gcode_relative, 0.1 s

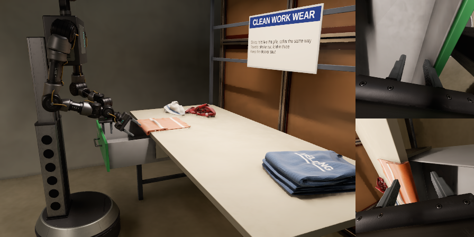R 421 -160 842, 77 13 -62, -62 -10 -78, 69. L 237 74 768, 0 0 -100, -99 -16 0, 39. Base. Camera 348 -1890 1340, 19 95 -24, 98 -20 -1

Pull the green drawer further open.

T2 G91 G1 X-1.6 Y0.2 Z0.0 A0.0 B0.0 C0.0 S39.6
